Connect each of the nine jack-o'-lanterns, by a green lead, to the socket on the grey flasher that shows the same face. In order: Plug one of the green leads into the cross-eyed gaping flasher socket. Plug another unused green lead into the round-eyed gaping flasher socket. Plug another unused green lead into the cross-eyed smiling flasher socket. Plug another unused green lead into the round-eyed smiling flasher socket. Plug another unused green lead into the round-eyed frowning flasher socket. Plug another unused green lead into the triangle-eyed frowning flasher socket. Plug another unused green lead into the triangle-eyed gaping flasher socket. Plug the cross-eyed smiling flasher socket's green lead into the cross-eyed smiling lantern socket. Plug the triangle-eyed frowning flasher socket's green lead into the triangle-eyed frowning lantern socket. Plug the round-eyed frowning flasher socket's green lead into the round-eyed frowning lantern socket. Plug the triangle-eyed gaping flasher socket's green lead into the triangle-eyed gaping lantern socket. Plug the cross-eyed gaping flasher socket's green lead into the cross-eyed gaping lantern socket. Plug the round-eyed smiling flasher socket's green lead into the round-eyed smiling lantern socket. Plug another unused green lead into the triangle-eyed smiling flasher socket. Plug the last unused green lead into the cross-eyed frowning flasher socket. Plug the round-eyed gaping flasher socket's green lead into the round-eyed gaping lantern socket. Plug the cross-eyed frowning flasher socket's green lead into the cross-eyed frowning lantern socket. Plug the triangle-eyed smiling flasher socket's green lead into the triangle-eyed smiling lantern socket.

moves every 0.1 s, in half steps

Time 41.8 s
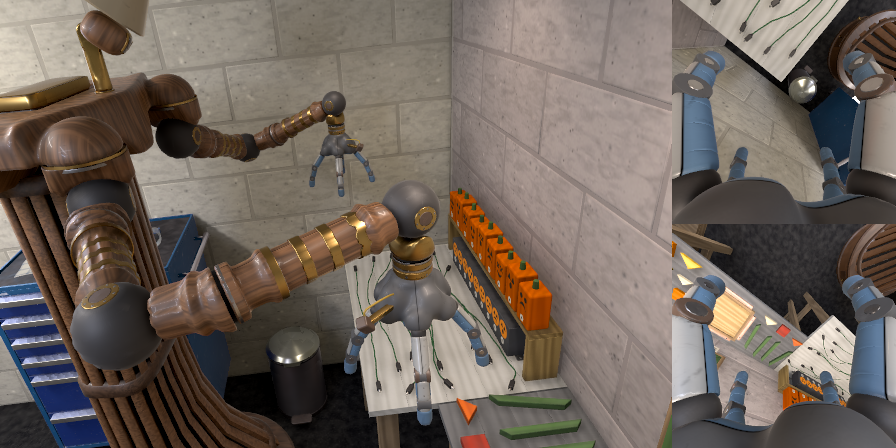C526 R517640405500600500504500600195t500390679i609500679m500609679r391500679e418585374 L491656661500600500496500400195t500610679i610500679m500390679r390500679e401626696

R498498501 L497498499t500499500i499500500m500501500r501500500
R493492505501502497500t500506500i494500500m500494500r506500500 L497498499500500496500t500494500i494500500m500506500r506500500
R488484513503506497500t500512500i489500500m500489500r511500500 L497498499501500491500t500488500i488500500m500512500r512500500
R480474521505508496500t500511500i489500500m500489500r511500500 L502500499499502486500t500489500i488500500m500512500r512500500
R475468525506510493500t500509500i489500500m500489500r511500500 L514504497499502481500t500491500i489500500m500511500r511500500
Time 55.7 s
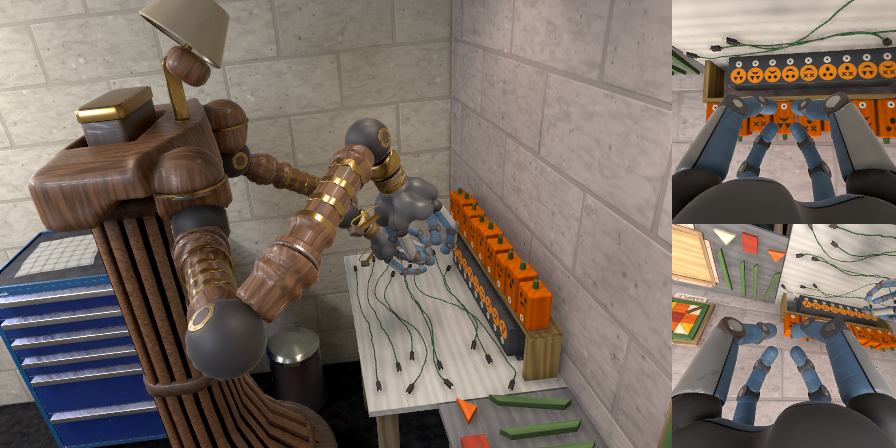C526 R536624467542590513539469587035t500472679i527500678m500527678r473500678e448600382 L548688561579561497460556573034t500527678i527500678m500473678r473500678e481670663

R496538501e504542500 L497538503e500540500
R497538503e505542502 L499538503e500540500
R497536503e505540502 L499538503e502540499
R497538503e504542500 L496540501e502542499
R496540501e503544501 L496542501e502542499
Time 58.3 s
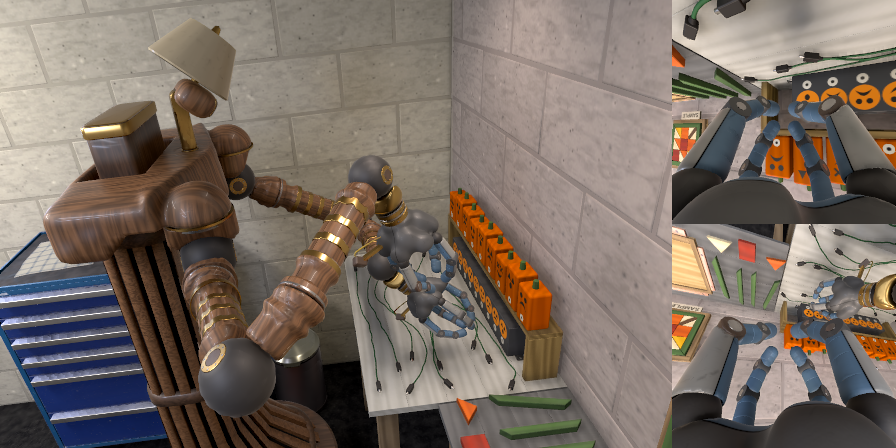C526 R536640467542590513539469587035t500472679i527500678m500527678r473500678e449618383 L568713512575562477480555581024t500522678i522500679m500479679r478500679e500682630

L539518413497518499500t500496500i495500500m500505500r504500500e519484441
L543520420497518499500t500496500i495500500m500505500r504500500e516484444
L548524427497516499500t500496500i495500500m500505500r504500500e516484444
L549526439498514501500t500496500i495500500m500505500r505500500
L551526454500512500500t500496500i495500500m500504500r505500500
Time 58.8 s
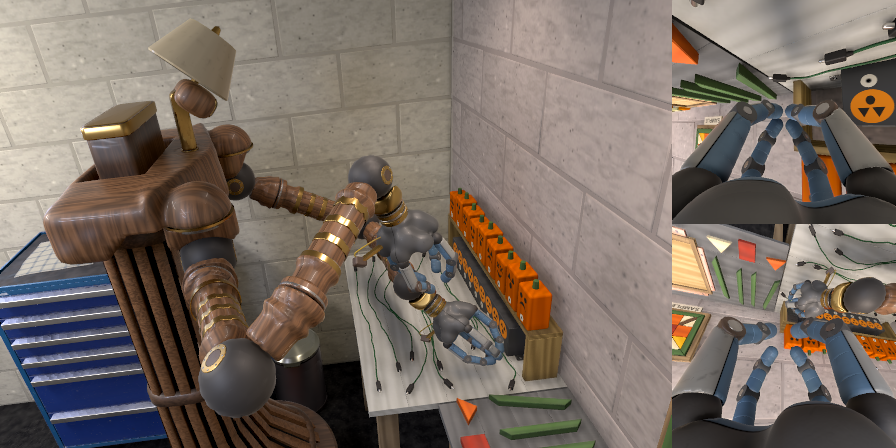C526 R536640467542590513539469587035t500472679i527500678m500527678r473500678e449618383 L581720489571562466491555583011t500516678i515500679m500485679r484500679e505678614

L546524471499510498500t500498500i499500499m500501499r503500500
L539522484497510499500t500495498i492500496m500508496r507500496
L531518492t500499500i499500500m500501500r502500500
L523512497t500497498i494500497m500506497r506500497
L511506500t500498499i496500498m500504498r504500498
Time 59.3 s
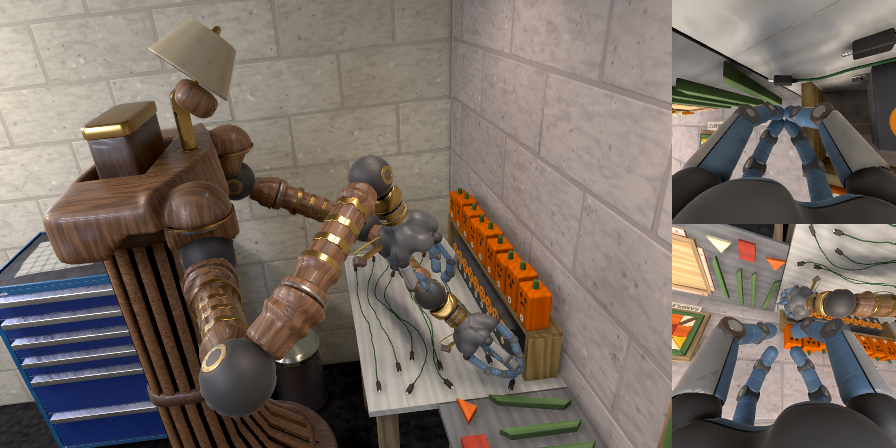C526 R536640467542590513539469587035t500472679i527500678m500527678r473500678e449618383 L592726483569562462496556583005t500513678i512500679m500488679r487500679e506677608

Lr504500498
hold
hold
R497498503
L497498503500502500500
hold
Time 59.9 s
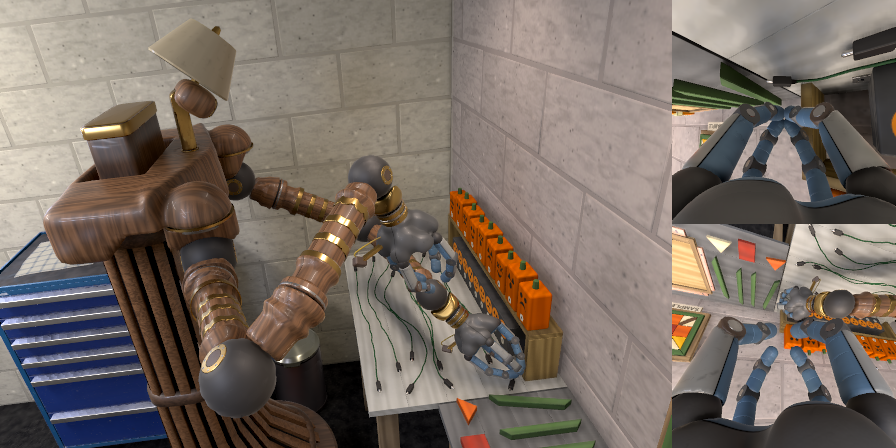C526 R536640467542590513539469587035t500472679i527500678m500527678r473500678e449618383 L592727484568562461497556583004t500513678i512500678m500489678r488500678e506677608

L499496503
L498498501
L502510499
L506524498
L506530498e497506482
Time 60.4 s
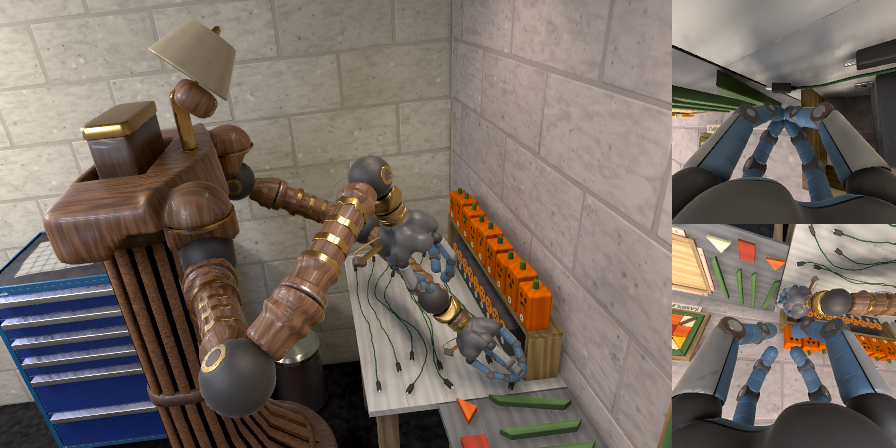C526 R536640467542590513539469587035t500472679i527500678m500527678r473500678e449618383 L593731483568562461497556583004t500512678i512500678m500489678r488500678e505678607

L504530499e497504486
L503526501
L499520503500498500500
L493510505500496500500
L489508504500492500500t500497499i495501498m500506497r505500497
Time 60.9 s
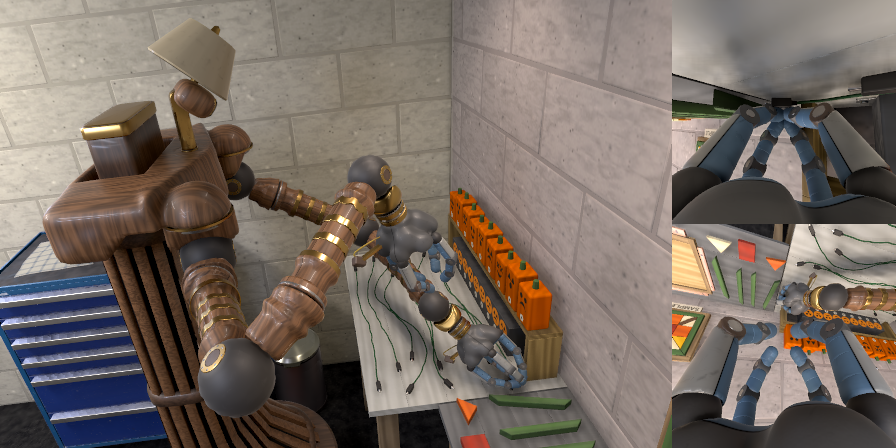C526 R536640467542590513539469587035t500472679i527500678m500527678r473500678e449618383 L594735483569561462495556583004t500511677i511499678m499488678r488500678e504680605

L484506504500490500500t500494497i490501495m501512494r511500494
L482506503500490500500t500493496i488501493m501514492r513500492
L482506503500490500500r512501493
L483506505500488500500t500495497i490501494m501512493r511501494
L483506505501488502500t500502502i502502501m501500500r499501501
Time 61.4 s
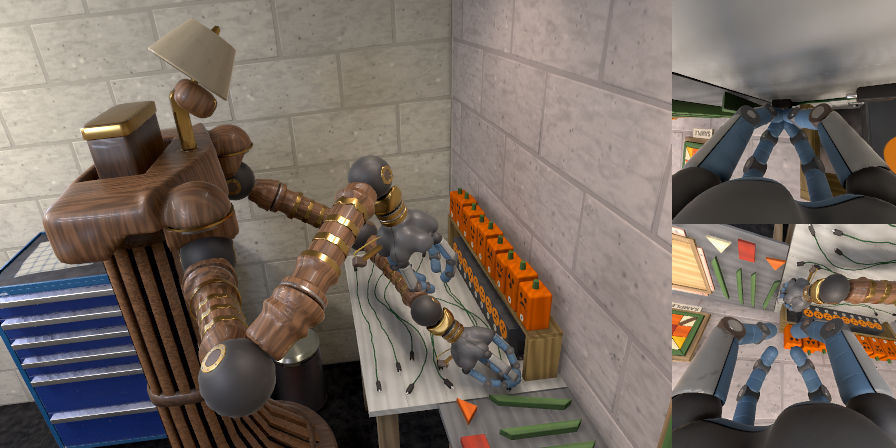C526 R536640467542590513539469587035t500472679i527500678m500527678r473500678e449618383 L590735484573561469487557581002t500510677i510498677m499488678r489499678e502683603

L482504503503488501500t500501500i498502499m501504498r503501499
L482506503502488499500t500497498i493502496m501509495r508501495
L482506503500490500500t500496497i491502495m501511494r510501494
L483506505500490500500t500496498i492502496r509501495
L483506505500488500500t500495498i491502495m501512494r510501495
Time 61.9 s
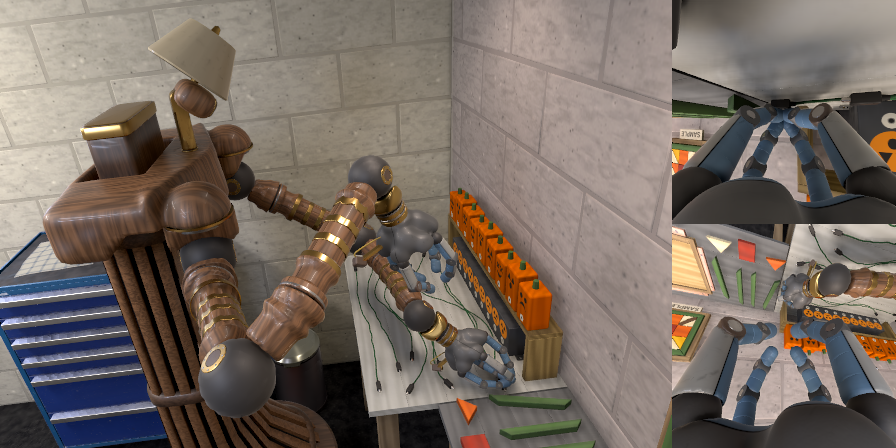C526 R536640467542590513539469587035t500472679i527500678m500527678r473500678e449618383 L587735485576561477479556580002t500510677i510498678m499488679r488499678e501685600

L482504503501488502500i490502494m501512493r511501494
L482504503501488502500
L480504504500488500500t500496498i492502495m501511494r509501495
L480504504500490500500t500497498i493502496m501509495r508501495e497502482
L480504504501490502500t500498499i494502497m501508496r507501496e499498481
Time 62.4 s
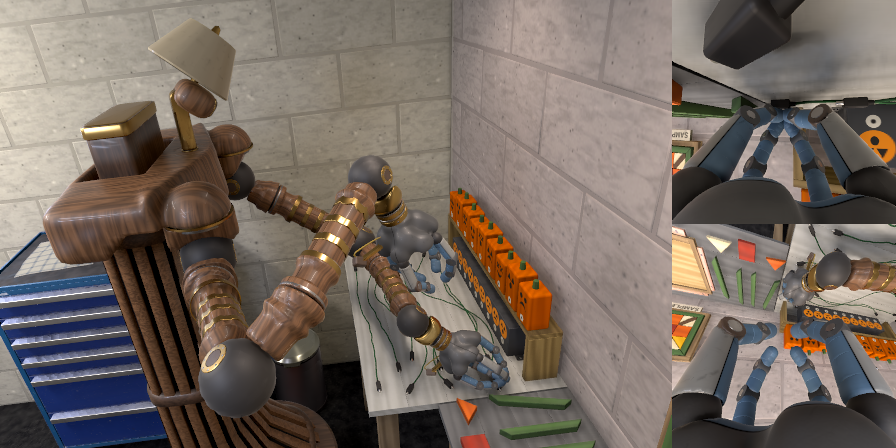C526 R536640467542590513539469587035t500472679i527500678m500527678r473500678e449618383 L583735486578561485471556577002t500509677i510498678m499488679r488499678e500686597

L482504503501488502500
L483504505500488500500t500498499i495502497m501508496r506501497
L482506503500490500500
L484506502501490502500t500499499m501507496
L486504503503490501500
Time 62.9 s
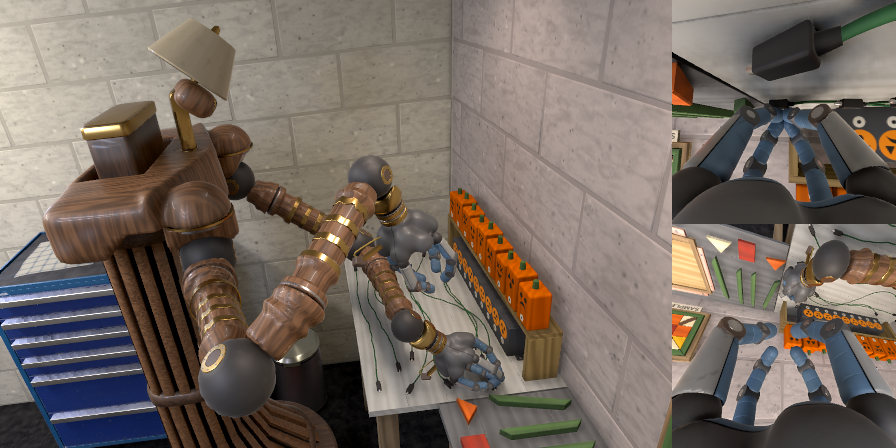C526 R536640467542590513539469587035t500472679i527500678m500527678r473500678e449618383 L580735486578562493463556574002t500510677i510498678m499487679r488499678e499687593

L488498503i495502498
L492490501
L495482504500502500500t500502500i500502499m501502498r501500498
L497474503500504500500t500510501i509501500m501492500r492500500
L497480503498512501500t500512501i516501500m501486500r486500500
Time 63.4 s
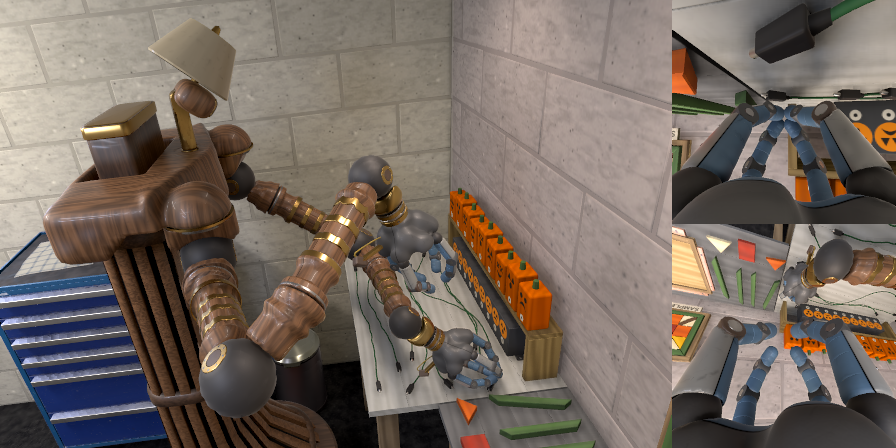C526 R536640467542590513539469587035t500472679i527500678m500527678r473500678e449618383 L579732486578562492464556575012t500517678i514500678m500485678r485500678e499686593

L499490503498520501500t500513501i515500501m501486501r486500501e509494538
L500494506500528500500
L499492507500534500500
L499494507498536501500
L499494507499538503500
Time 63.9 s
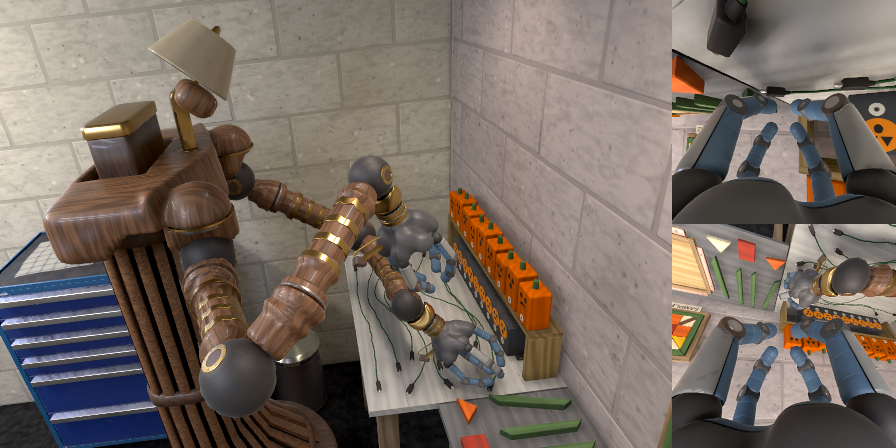C526 R536640467542590513539469587035t500472679i527500678m500527678r473500678e449618383 L579730487572562470487556582034t500527679i527500679m500473679r473500679e501685608

L498492505499538503500e512480556
L498492505498536501500e514472551
L499494507498536501500e513468549
L499494507501538502500
L499494507501538502500
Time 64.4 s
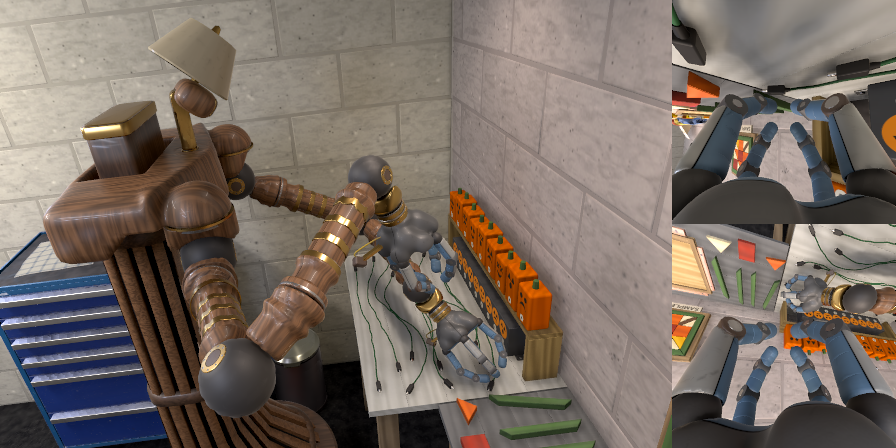C526 R536640467542590513539469587035t500472679i527500678m500527678r473500678e449618383 L578729487557563447515556582034t500527679i527500679m500473679r473500679e504678622

L499494507499538503500
L498494505499538503500
L500492506501538502500
L499494507501536504500
L500494506501532502500e517450500
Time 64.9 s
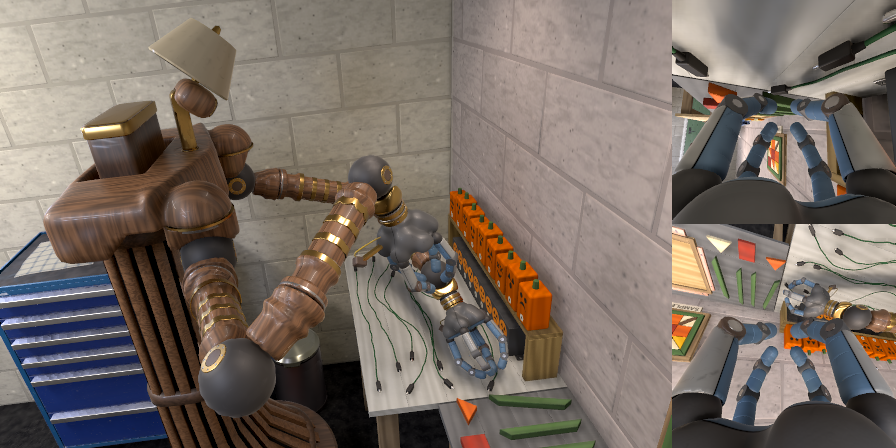C526 R536640467542590513539469587035t500472679i527500678m500527678r473500678e449618382 L578728488535564431541556572034t500527679i527500679m500473679r473500679e510661629

L500492504498522501500
L497494503499510503500
hold
L496500500
hold
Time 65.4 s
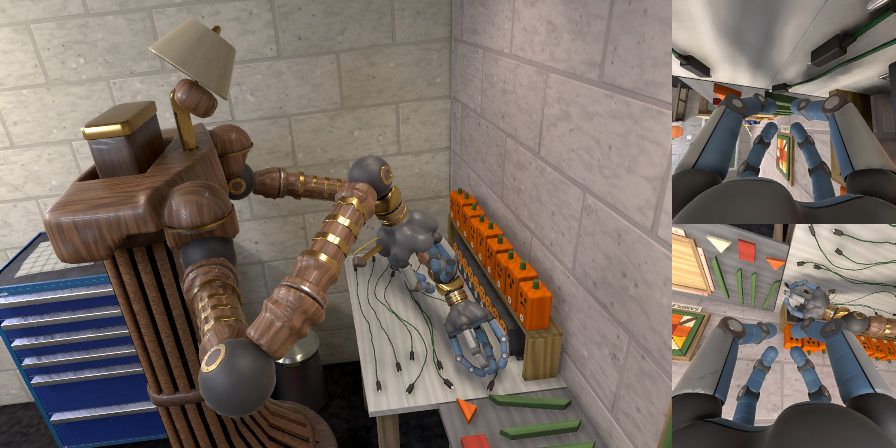C526 R536640467542590513539469587035t500472679i527500678m500527678r473500678e449618382 L577728488529564429545556569034t500527679i527500679m500473679r473500679e511658629

hold
L497498503500512500500e501502493
L498496505500524500500
L500494504500530500500
L497494503500534500500
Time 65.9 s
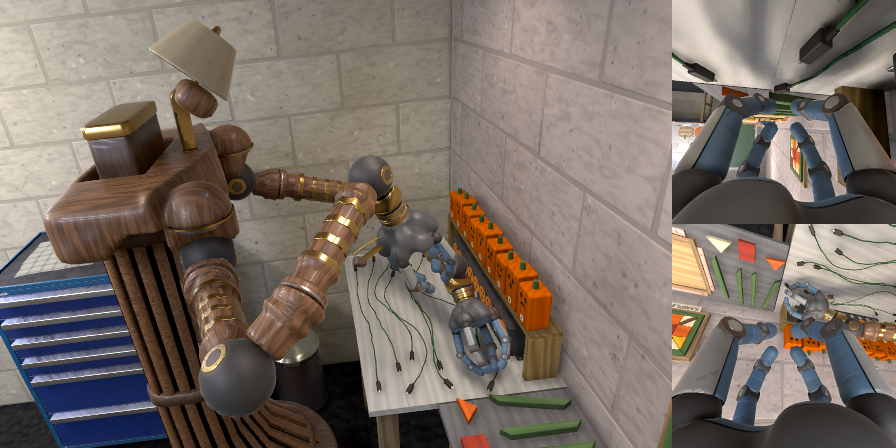C526 R536640467542590513539469587035t500472679i527500678m500527678r473500678e449618383 L577727488516564425557556560034t500527679i527500679m500473679r473500679e511660628

L495496504500534500500
L496496506500530500500
L497496503500526500500
L497496503500522500500e504502462
L497496503500516500500
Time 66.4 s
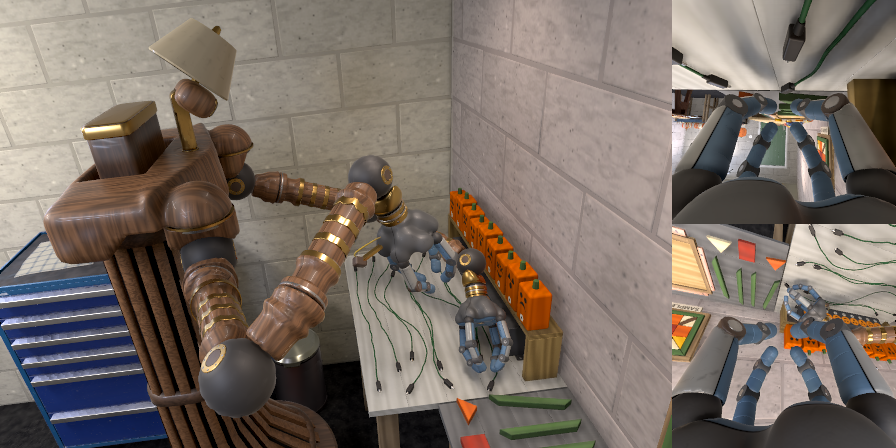C526 R536640467542590513539469587035t500472679i527500678m500527678r473500678e449618382 L576727489496564423570556544034t500527679i527500679m500473679r473500679e510666621

L497496503500512500500
L497498503500508500500
hold
hold
hold
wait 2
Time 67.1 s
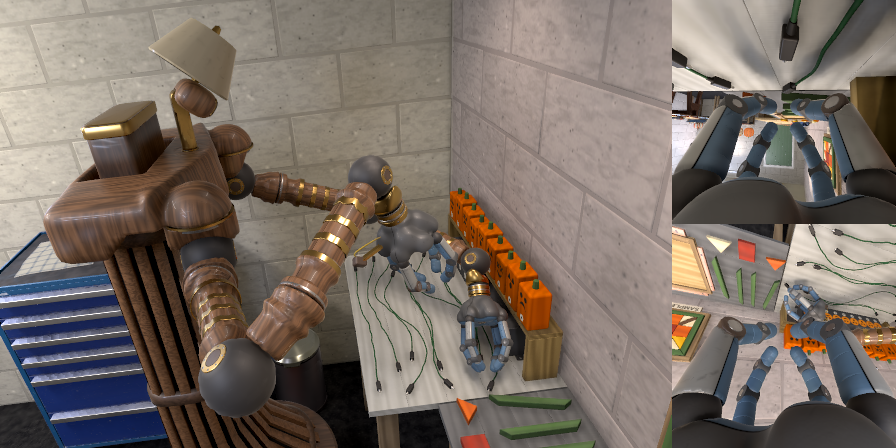C526 R536640467542590513539469587035t500472679i527500678m500527678r473500678e449618382 L576727489492564424572557540034t500527679i527500679m500473679r473500679e510666618

L501506493504500499500
L506514487506498500500
L505518485506498500500
L506520487506498500500
L504522488506498500500
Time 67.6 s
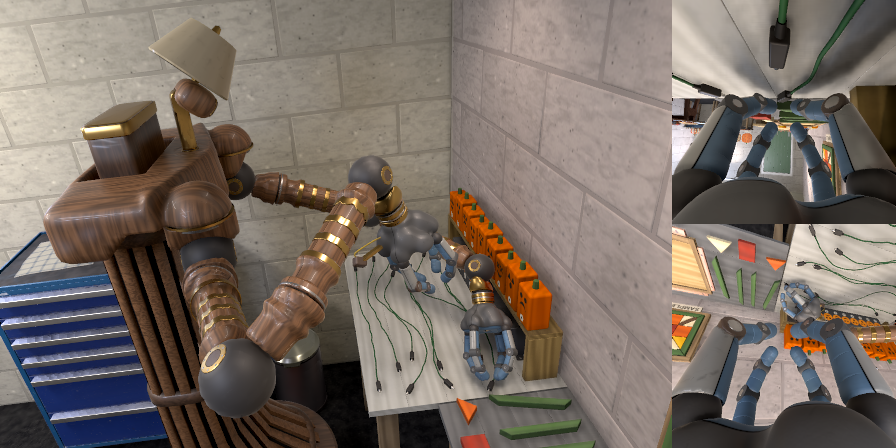C526 R536640467542590513539469587035t500472679i527500678m500527678r473500678e448618382 L578732485493568427571555544034t500527679i527500679m500473679r473500679e511665612

L501522493506498498500
L499520498
L498514501
L496508501
L496506500t500503501
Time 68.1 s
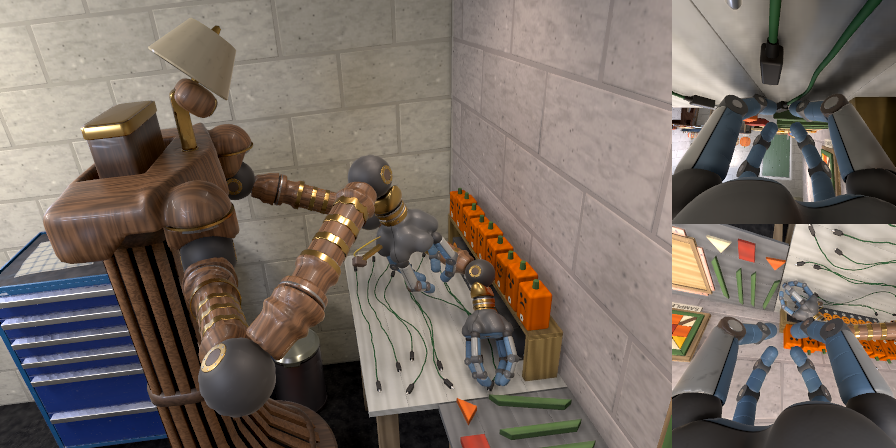C526 R536640467542590513539469587035t500472679i527500678m500527678r473500678e449618383 L579736485494569428572553545032t500524677i527499678m500473679r473500679e510666608

hold
Lt500505502i501502501
Lt500502502i499502501m500503500r503500500
L496506500t500495502i493501501m500509500r508500500
L496510500t500498502i497501500m500504500r504500500
L494510500t500495497i488501494m500513493r512500494
